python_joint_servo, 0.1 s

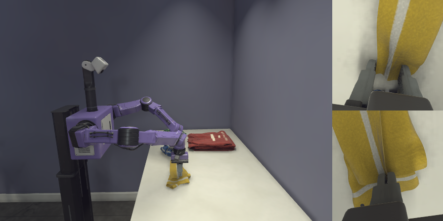R joints 99 29 67 82 -55 -87 -15, 565 -138 843, 0 0 -100, 100 -1 0, 2. L joints 103 25 55 82 -51 -75 -20, 556 130 814, -1 0 -100, -100 1 1, 36. Torso joints 701. Base. Camera 528 -1280 1456, -2 98 -21, 100 2 -3
right.servo_j([1.720, 0.509, 1.173, 1.430, -0.952, -1.511, -0.256])
right.gripper.move(0.002)
left.servo_j([1.804, 0.430, 0.962, 1.439, -0.889, -1.310, -0.343])
left.gripper.move(0.036)
torso.move(0.701)
base.move(0.000, 0.000, 0.000)

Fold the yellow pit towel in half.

right.servo_j([1.719, 0.508, 1.173, 1.428, -0.952, -1.511, -0.257])
right.gripper.move(0.000)
left.servo_j([1.804, 0.441, 0.965, 1.463, -0.904, -1.307, -0.328])
left.gripper.move(0.027)
